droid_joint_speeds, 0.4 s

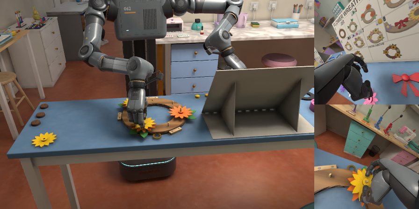R joints 47 20 -47 75 18 -77 74, 695 -66 40, -2 12 -99, 93 -36 -6, 15, tips 17 25 108, 26 68 109, 6 44 74, -13 41 65. L joints 22 90 -46 125 36 -68 94, 524 378 87, 0 0 -100, -82 -58 0, 12, tips 17 -26 107, 26 -66 109, 6 -43 75, -13 -41 67. Torso joints 611. Base. Camera 1541 -133 603, -86 13 -49, 16 99 -2

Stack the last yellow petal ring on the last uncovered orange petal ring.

[0.00, 0.01, 0.01, 0.02, 0.00, -0.02, -0.01, 0.84, 0.000, 0.000, 0.000, 0.000, 0.000, 0.000, 0.000, 0.000, 0.000, 0.000, 0.000, 0.000, 0.00, 0.00, 0.00, 0.00, 0.00, 0.00, 0.00, 0.87, 0.000, 0.000, 0.000, 0.000, 0.000, 0.000, 0.000, 0.000, 0.000, 0.000, 0.000, 0.000, 0.000, 0.000, 0.000, 0.000]
